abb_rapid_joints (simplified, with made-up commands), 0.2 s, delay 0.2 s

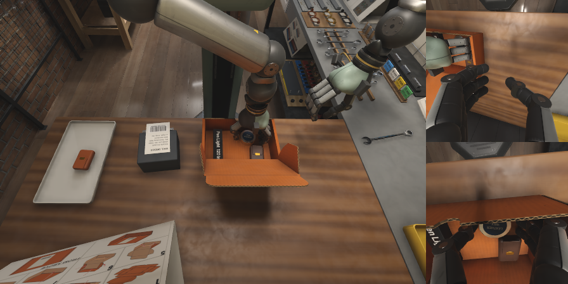R joints 93 4 -116 96 -62 0 95, 452 40 23, 1 4 -100, 6 100 4, 67, tips 0 -43 145, 23 42 147, 0 41 147, -23 41 147. L joints 112 59 -113 123 -64 7 61, 475 217 174, 13 -26 -96, 9 97 -25, 29, tips 0 24 145, 23 -23 146, 0 -23 146, -23 -23 147. Torso joints 786. Base. Camera 823 -118 612, -52 4 -86, 6 100 2
T_ROB_R: MoveAbsJ [93.1,3.5,-115.7,95.5,-61.9,0.0,94.7], v10, fine, tool0;
T_ROB_R: g_MoveTo 66.6;
T_ROB_R: Set_thumb [0.0,-43.0,145.1];
T_ROB_R: Set_index [23.0,42.1,146.6];
T_ROB_R: Set_middle [0.0,41.3,146.6];
T_ROB_R: Set_ring [-23.0,41.2,146.9];
T_ROB_L: MoveAbsJ [112.2,59.0,-113.4,123.5,-63.7,6.9,60.7], v10, fine, tool0;
T_ROB_L: g_MoveTo 29.1;
T_ROB_L: Set_thumb [0.0,24.2,145.0];
T_ROB_L: Set_index [23.0,-22.6,146.4];
T_ROB_L: Set_middle [0.0,-22.6,146.5];
T_ROB_L: Set_ring [-23.0,-22.8,146.7];
Set_torso [786.3];
Set_base [0.0,0.0,0.0];

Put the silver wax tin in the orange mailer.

T_ROB_R: MoveAbsJ [86.8,25.2,-112.2,106.0,-38.8,-2.4,80.9], v500, fine, tool0;
T_ROB_R: g_MoveTo 65.8;
T_ROB_R: Set_thumb [0.0,-42.4,145.1];
T_ROB_R: Set_index [23.0,40.7,146.7];
T_ROB_R: Set_middle [0.0,41.5,146.6];
T_ROB_R: Set_ring [-23.0,42.2,146.9];
T_ROB_L: MoveAbsJ [112.2,59.2,-113.5,123.5,-63.7,6.9,60.5], v20, fine, tool0;
T_ROB_L: g_MoveTo 29.2;
T_ROB_L: Set_thumb [0.0,24.2,144.9];
T_ROB_L: Set_index [23.0,-22.4,146.3];
T_ROB_L: Set_middle [0.0,-22.5,146.4];
T_ROB_L: Set_ring [-23.0,-22.2,146.6];
